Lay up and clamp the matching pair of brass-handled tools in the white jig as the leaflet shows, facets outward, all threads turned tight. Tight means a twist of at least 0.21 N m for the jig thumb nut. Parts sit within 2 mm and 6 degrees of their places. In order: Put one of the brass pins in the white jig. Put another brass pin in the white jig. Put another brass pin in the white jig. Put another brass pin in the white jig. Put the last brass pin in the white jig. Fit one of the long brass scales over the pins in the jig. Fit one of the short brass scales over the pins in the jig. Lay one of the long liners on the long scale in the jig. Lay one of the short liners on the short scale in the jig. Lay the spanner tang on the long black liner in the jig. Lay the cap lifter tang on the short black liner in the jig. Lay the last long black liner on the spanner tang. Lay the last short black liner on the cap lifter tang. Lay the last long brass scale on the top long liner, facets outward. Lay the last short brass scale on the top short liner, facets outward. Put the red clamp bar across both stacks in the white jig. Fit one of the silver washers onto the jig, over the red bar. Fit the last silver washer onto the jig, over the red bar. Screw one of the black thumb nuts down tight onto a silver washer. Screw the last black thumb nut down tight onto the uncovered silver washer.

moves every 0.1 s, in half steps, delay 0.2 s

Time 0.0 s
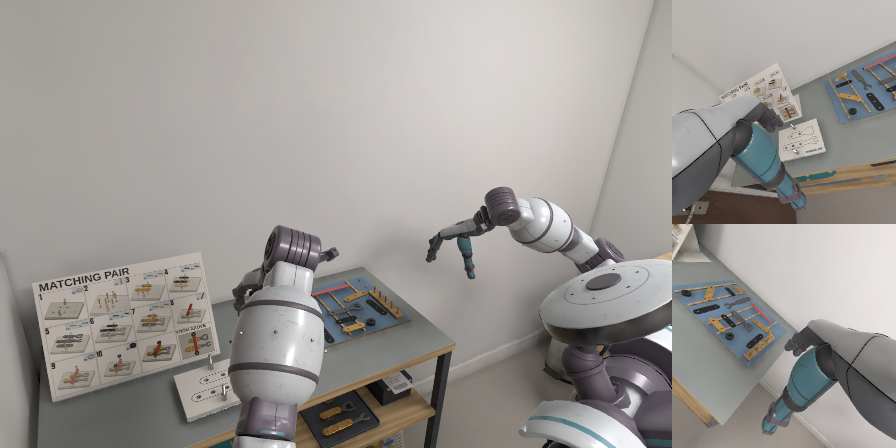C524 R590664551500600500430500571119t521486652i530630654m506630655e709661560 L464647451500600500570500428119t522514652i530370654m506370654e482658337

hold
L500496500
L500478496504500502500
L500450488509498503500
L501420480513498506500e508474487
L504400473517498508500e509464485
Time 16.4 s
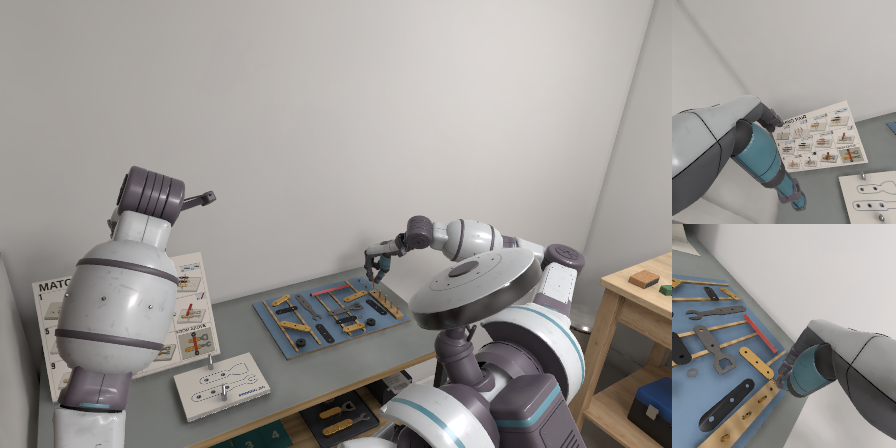C524 R535697590492599506420490559000t521549653i524569655m509554584e674664556 L405609448489597523571524433119t522514652i530370654m506370654e425646339

R417488422500504500500m500501497e422478538
R414496422500504500500
R416500421
R416502421500502500500t503514495m500501498
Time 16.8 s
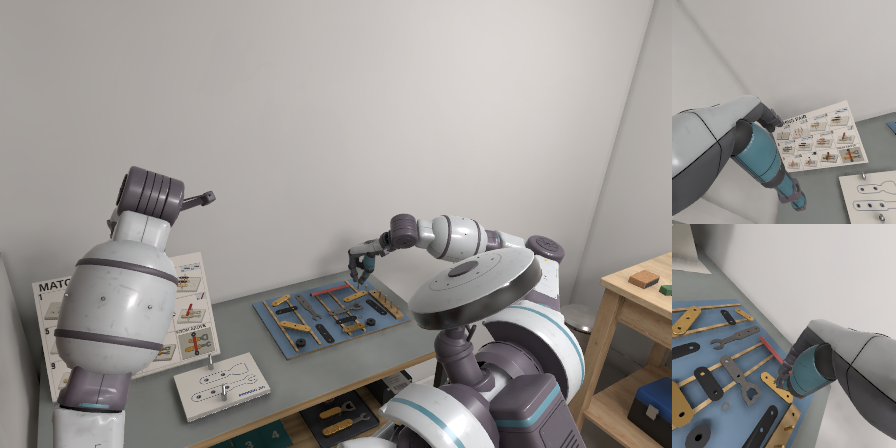C524 R518693574492599506422490561000t521549653i524569655m509555580e658661564 L405609448489597523571524433119t522514652i530370654m506370654e425646339

R416500421500504500500e396482531
R416500421500504500500
R416498421500504500500
R416498421e381482514
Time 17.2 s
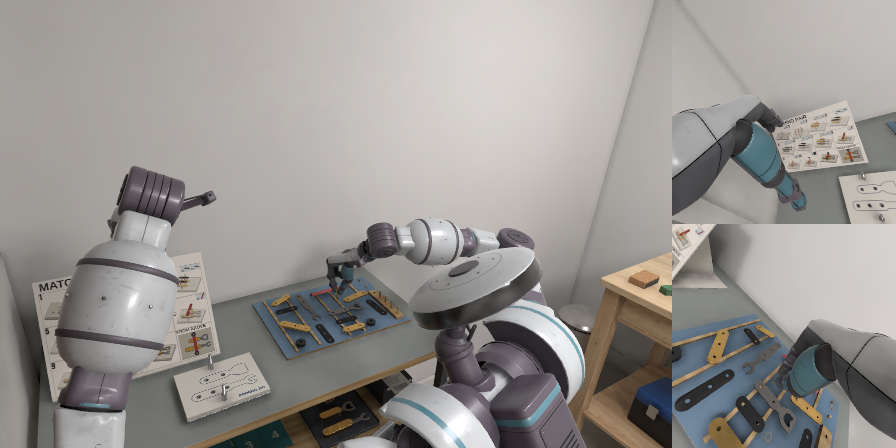C524 R501693557493600506423490563000t521549653i524569655m509556578e636658571 L405609448489597523571524433119t522514652i530370654m506370654e425647339

R417500422500504500500e379480508
R417500422e378484502
R416500421501504502500e376486496
R416500421e376486489
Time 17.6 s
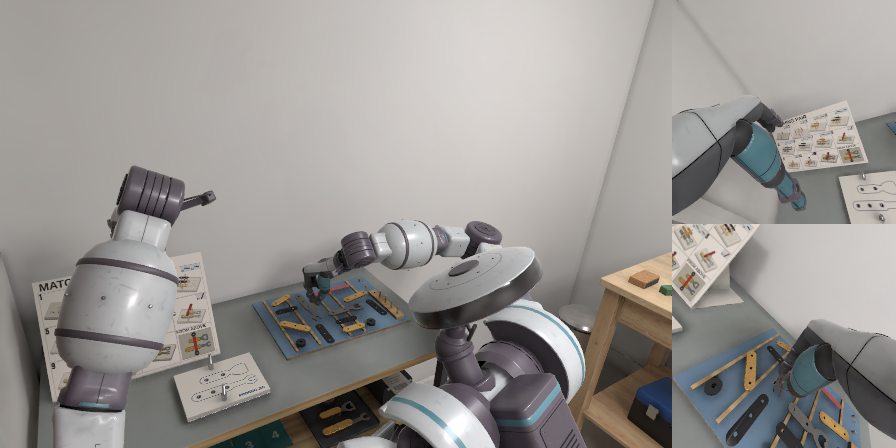C524 R483693541493600506425491565000t521549653i524569655m509556578e611654573 L405609448489597523571524433119t522514652i530370654m506370654e426646339

R416498421500504500500e378486483
R416502421e378490476
R416500421501504502500e381490469
R416500421e384490463
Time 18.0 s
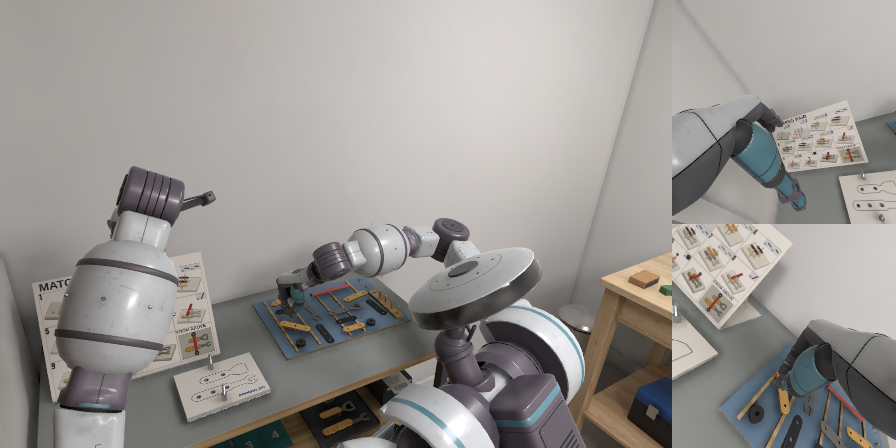C524 R466693524493600507427491567000t521549653i524569655m509556578e584652570 L405609448489597523571524433119t522514652i530370654m506370654e425646339

R419500421500502500500e385488455
R417500422500504500500e389486450
R416498421t504514495e393490445
R418500420501504502500e398494441
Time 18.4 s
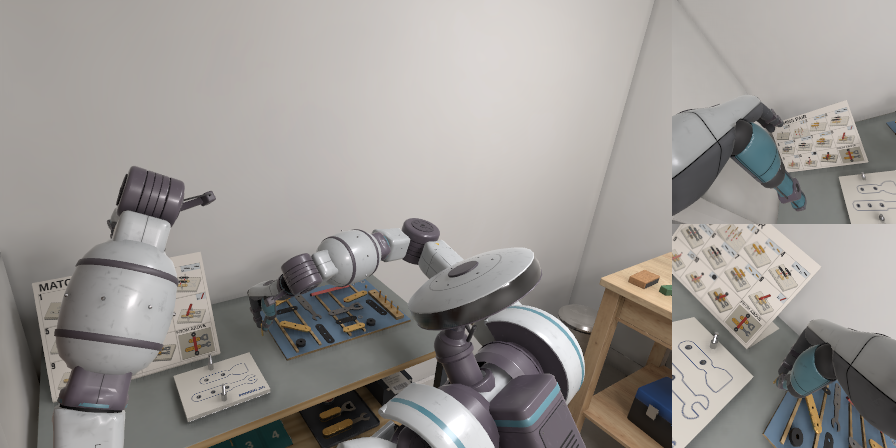C524 R448693507494600507428491569000t521549653i524569655m509556578e560649560 L405609448489597523571524433119t522514652i530370654m506370654e425646339

R417500422e401494435
R417506422499502503500e406498432
R419510421499502503500e412500428
R432524434
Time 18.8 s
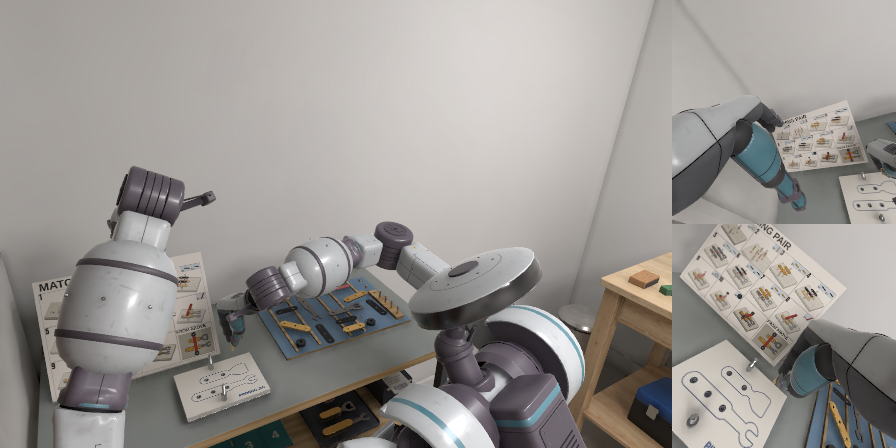C524 R431693490494600507430490571000t522549653i524569655m509556578e538648547 L405609448489597523571524433119t522514652i530370654m506370654e425646339

R452542455
R473544477
R490532492500500500500
R498516501
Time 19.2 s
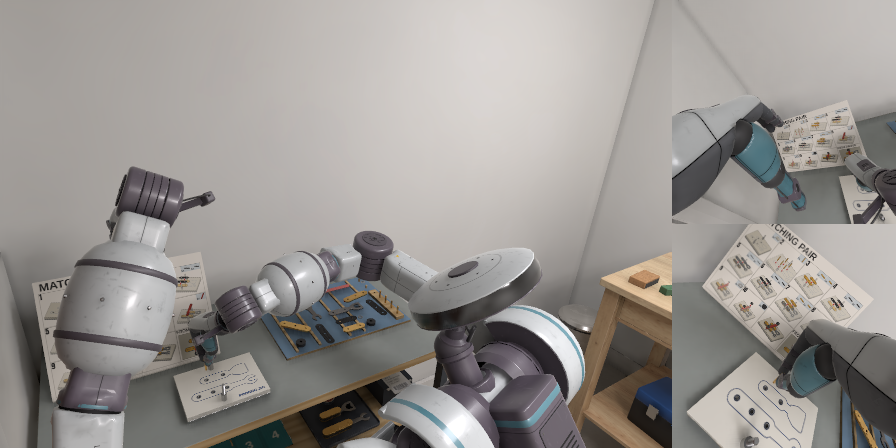C524 R419701479493600507431490571000t522549653i524569655m509556578e526652537 L405609448489597523571524433119t522514652i530370654m506370654e425646339

hold
hold
hold
R503502501
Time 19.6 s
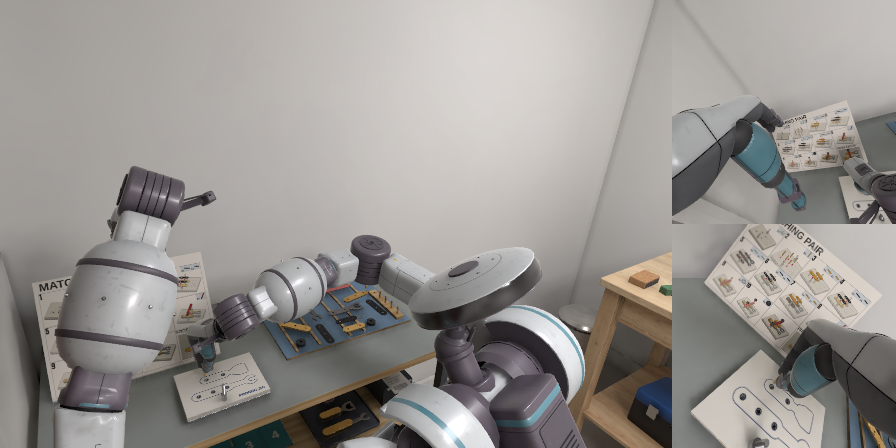C524 R419702479494600507431490571000t522549653i524569655m509556578e526653536 L405609448489597523571524433119t522514652i530370654m506370654e425646339

R506506501
R507512500
R504512500
Re500498500
R500502500
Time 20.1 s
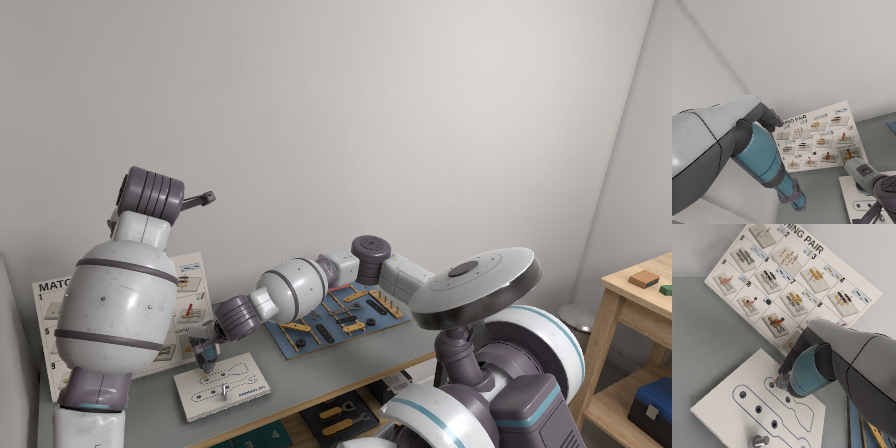C524 R420704479493600507431490571000t522549653i524569655m509556578e527654537 L405609448489597523571524433119t522514652i530370654m506370654e425646339

hold
hold
hold
hold
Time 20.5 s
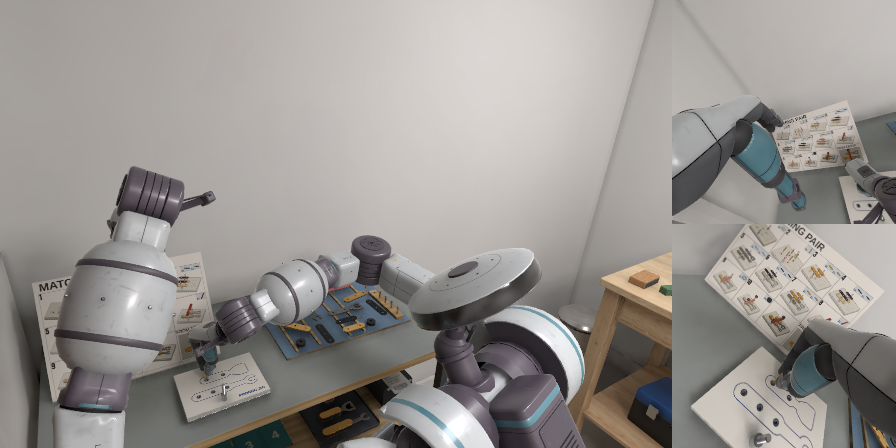C524 R420705480493600507431490571000t522549653i524569655m509556578e527654537 L405609448489597523571524433119t522514652i530370654m506370654e425647339

R498502501
R498504501
R500506500
hold
R500504500
R500506500
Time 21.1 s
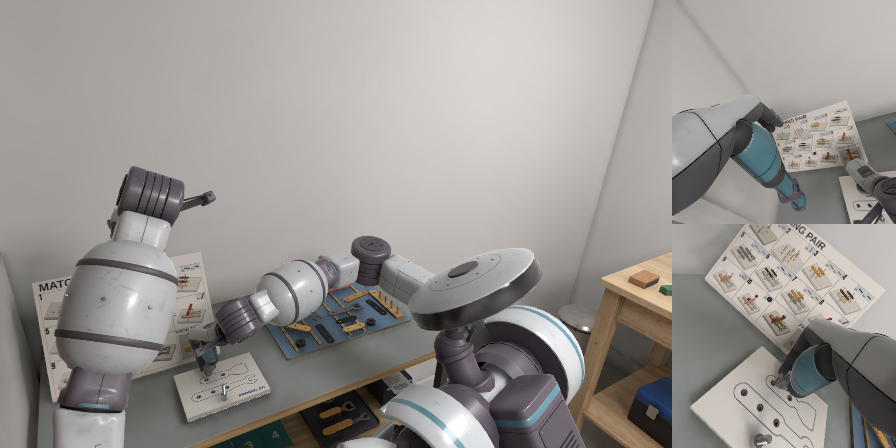C524 R420706480494600507431490571000t522549653i524569655m509556578e527654537 L405609448489597523571524433119t522514652i530370654m506370654e425647339

R500508500
R500508500
R500508500
R500508500
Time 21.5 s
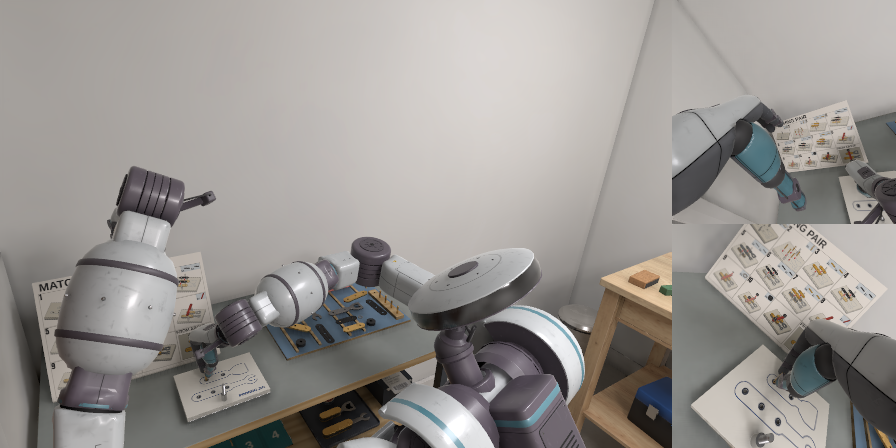C524 R420707480494600507431490571000t522549653i524569655m509556578e527655537 L405609448489597523571524433119t522514652i530370654m506370654e425647339

R500506500
R500504500
hold
hold
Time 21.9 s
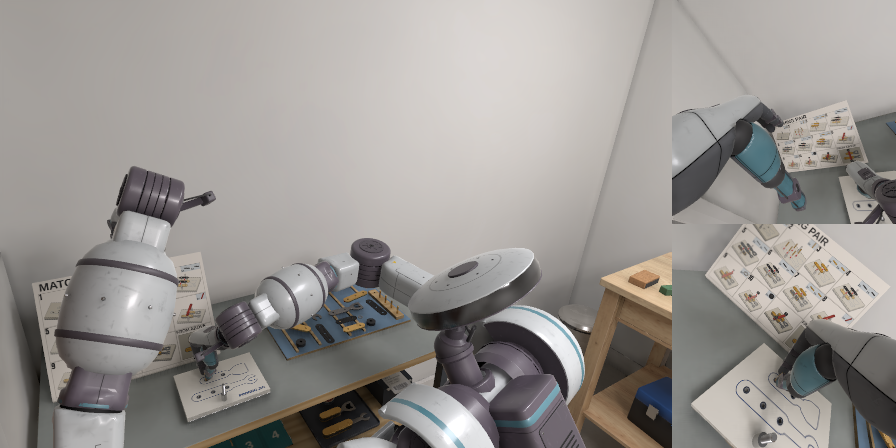C524 R420708480493600507431490571000t522549653i524569655m509556578e526656537 L405609448489597523571524433119t522514652i530370654m506370654e425647339

Rt503511497i501490497
Rt501504499i500497499
Rt500499500i500500499
Ri500501500
Rt500499500
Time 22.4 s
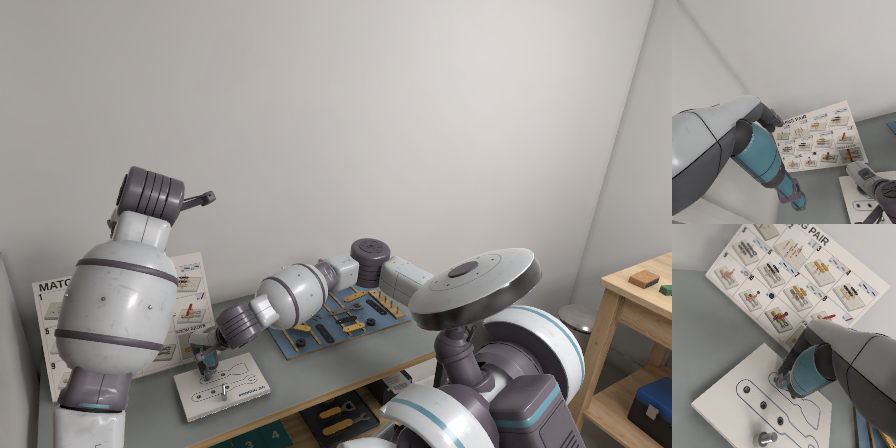C524 R420708479493600507431490571000t521548653i524570655m509556578e526656537 L405609448489597523571524433119t522514652i530370654m506370654e425647339

Ri500501500
Rt501497500i500502500
Rt500493499i499507499m500498503
Rt500493500i499506500m500499505
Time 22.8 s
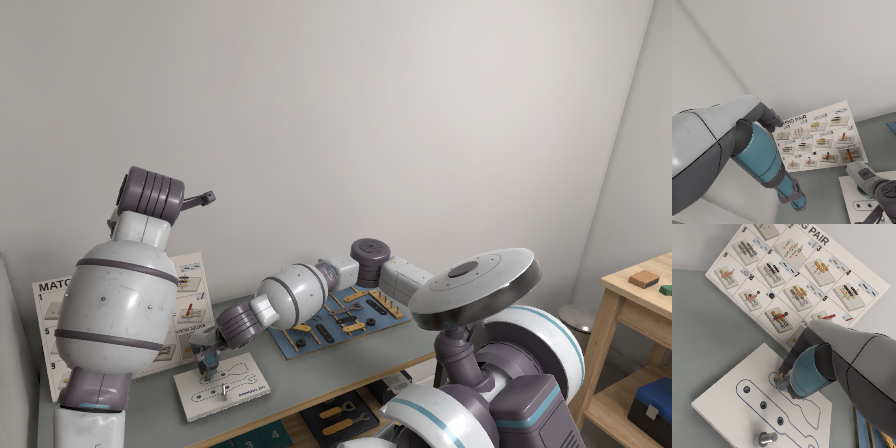C524 R420708480493600507431490571000t521546653i524571655m509556578e526656537 L405609448489597523571524433119t522514652i530370654m506370654e425647339

Rt500496500i500503500m500498506
R500498500m500500508
R500480500m500500505
R502460503m500500503e506474501
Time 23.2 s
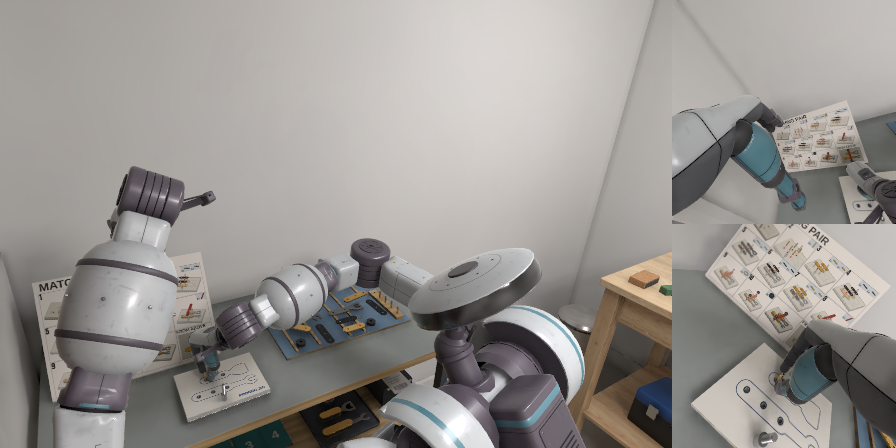C524 R420709480493600507431490571005t521540653i524577655m509554584e526656537 L405609448489597523571524433119t522514652i530370654m506370654e425647339

R516438514m500500503e520460513
R534428528e537460528
R557446549500498500500m500500503e560472549
R574470564500496500500m500501503e576490563
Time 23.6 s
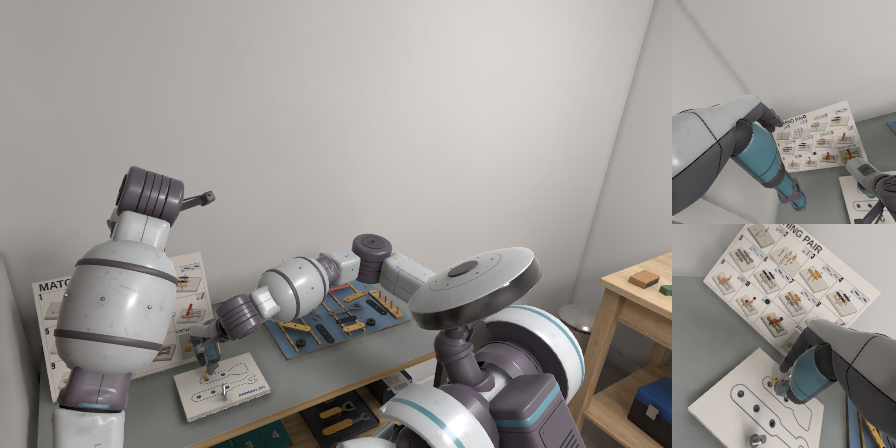C524 R422699481493599507431490571005t521540653i524576655m509554590e530649540 L405609448489597523571524433119t522514652i530370654m506370654e425646339

R582490573e590498571
R582498573499498498500e592506567
R582498573499496498500e595506560
R585500569e600506557
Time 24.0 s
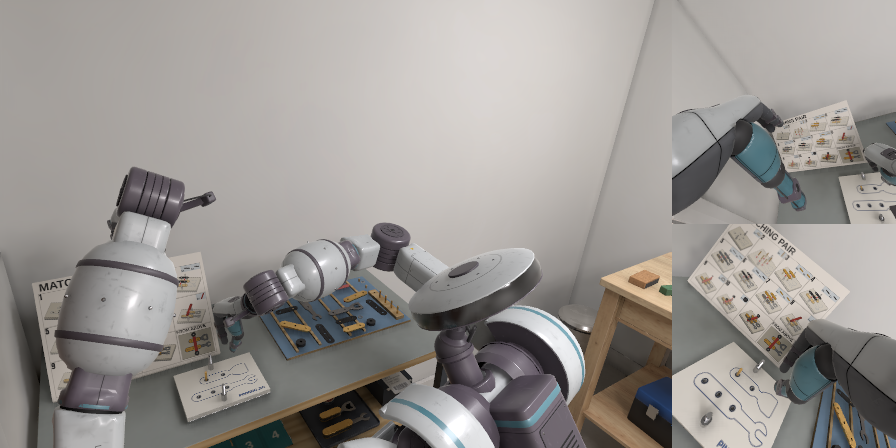C524 R438693495492599507429489570005t521540653i524576655m509554593e548648554 L405609448489597523571524433119t522514652i530370654m506370654e425647339

R586500571499496498500e604508552
R584502572e606510546
R582502573499496498500e609508540
R581500571e614510537
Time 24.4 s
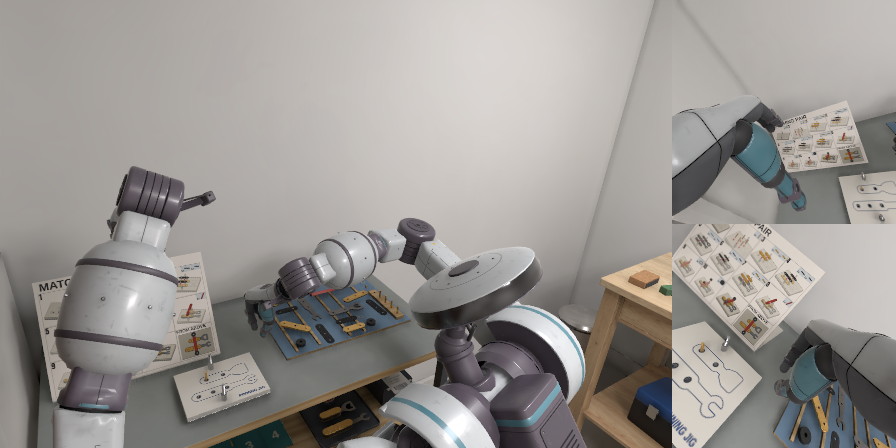C524 R456693510492599507427490568006t521540653i524576655m509555593e570650565 L405609448489597523571524433119t522514652i530370654m506370654e425646339

R583500570500496500500e616514530
R584500572e619512523
R584500572501496497500e621512518
R584500572e622516512
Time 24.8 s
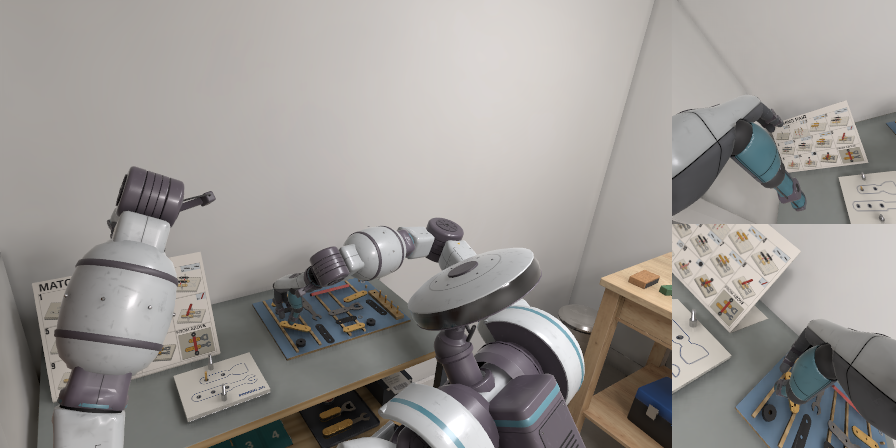C524 R473693525492599507425490566006t521540653i524576655m509555593e595653572 L405609448489597523571524433119t522514652i530370654m506370654e425646339

R583500570499498498500e625516506
R583500570500496500500e624514497
R584500572e625516491
R584500572500496500500e622516484
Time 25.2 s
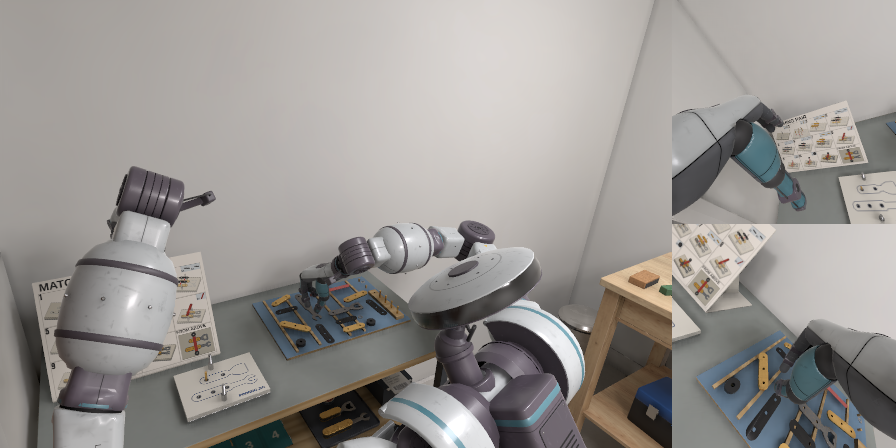C524 R491693540492600506424490564006t522540653i524576655m509555593e622656573 L405609448489597523571524433119t522514652i530370654m506370654e425646339

R584500572e615512476
R584500572499498498500e610514472
R583502570499496498500e607512467
R583502570
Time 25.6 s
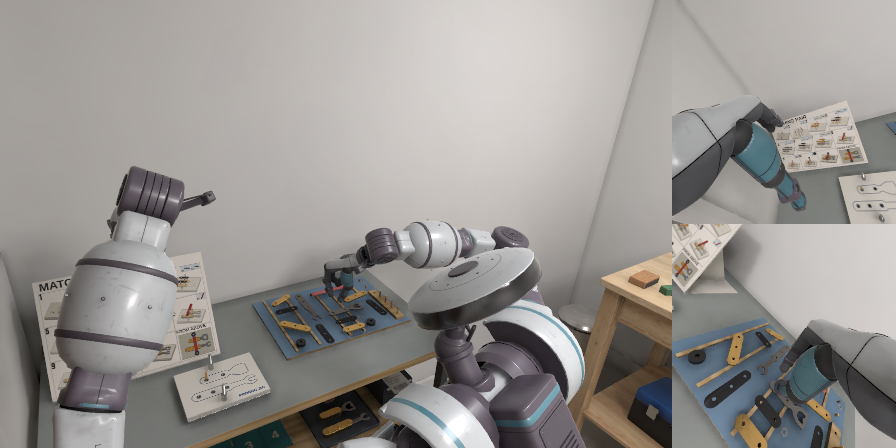C524 R508693555492599506422490562006t521540653i524576655m509555593e647659568 L405609448489597523571524433119t522514652i530370654m506370654e425646339

R584498572500496500500
R584502572
R584504572502498499500
R579514568502498499500
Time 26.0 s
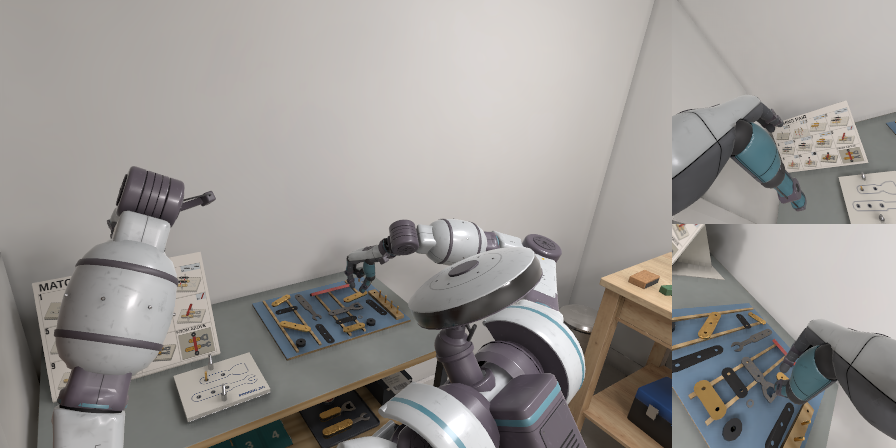C524 R526693571492600506420490560005t521540653i524576655m509555593e668662560 L405609448489597523571524433119t522514652i530370654m506370654e425646339

R563530554500498500500
R546544539
R525542520
R506528506
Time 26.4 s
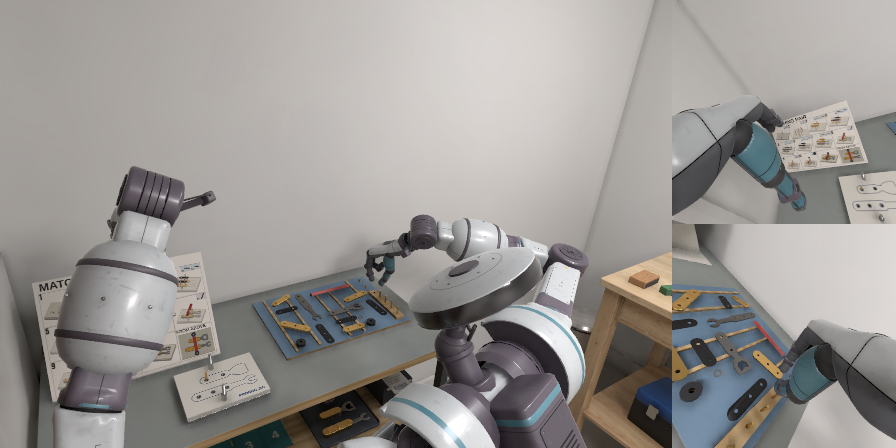C524 R541697583492599506419490558005t521540653i524576655m509555593e681665552 L405609448489597523571524433119t522514652i530370654m506370654e425646339

R497514499
hold
hold
hold
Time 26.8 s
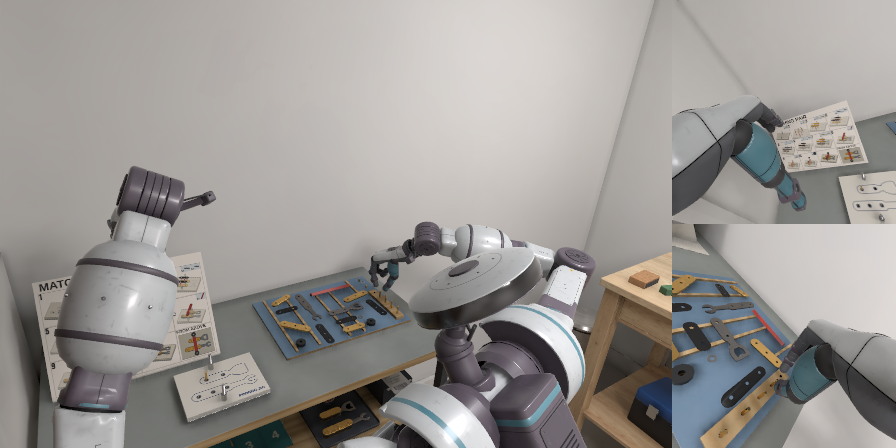C524 R543703585492599506419490558006t521540653i524576655m509555593e682666551 L405609448489597523571524433119t522514652i530370654m506370654e425646339

R500512500
R500524500
R501528502
R501524502
R500514500
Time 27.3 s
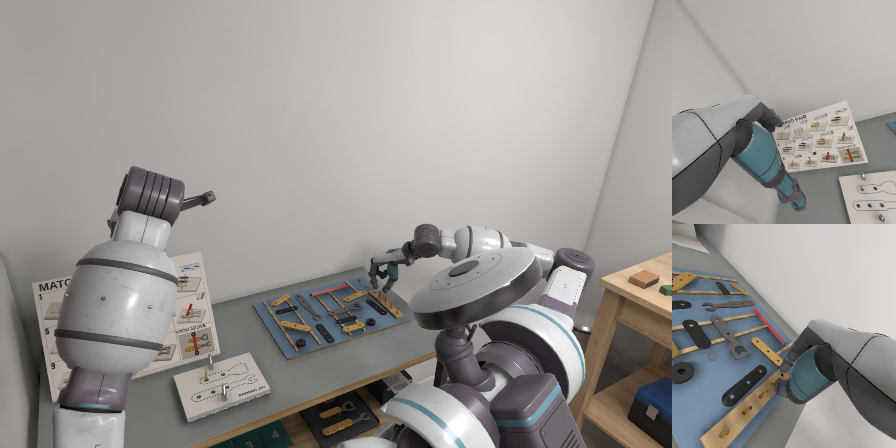C524 R543706585492600506420490559006t521540653i524576655m509555593e683666551 L405609448489597523571524433119t522514652i530370654m506370654e425646339

hold
hold
hold
Rt500503500i500497500
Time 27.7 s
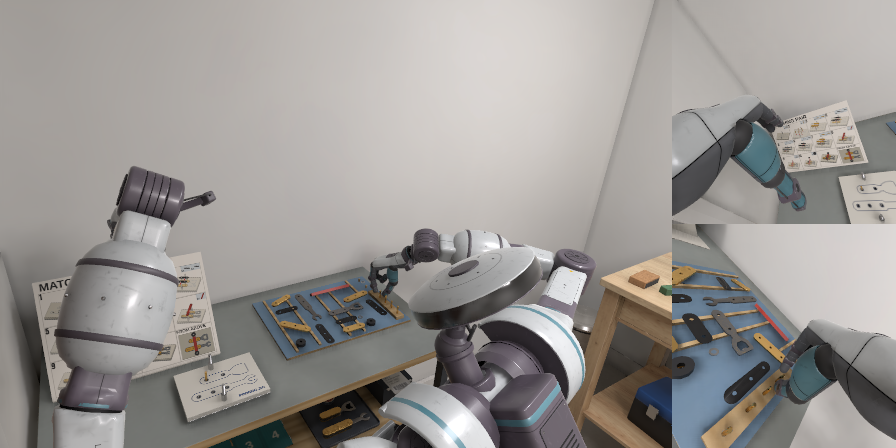C524 R543708585492599506420490559006t521540653i524576655m509555593e683666551 L405609448489597523571524433119t522514652i530370654m506370654e425646339

Rt500504500i500495500
Rt500504500i500495500
Rt500504500i501495500
Rt500504500i501495500
Ri501495500
